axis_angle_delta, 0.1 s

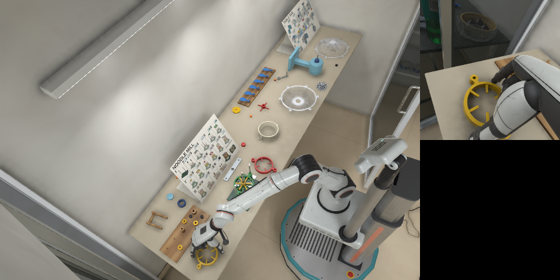R 516 589 20, -17 22 -96, 81 59 0, 88, tips 21 -8 177, 21 141 178, 9 62 105, -14 57 94, -30 55 85. Base. Camera 88 814 1527, 41 -44 -80, -85 -50 -16

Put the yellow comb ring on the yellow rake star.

position: 0.1 0.0 0.0; rotation: 0.84 -0.46 -0.30 0.2; gripper: 8.2; thumb: 0.0 0.4 0.0; index: 0.0 -0.4 0.0; middle: 0.0 0.0 0.0; ring: 0.0 0.0 0.0; little: 0.0 0.0 0.0
base: 0.0 0.0 0.0
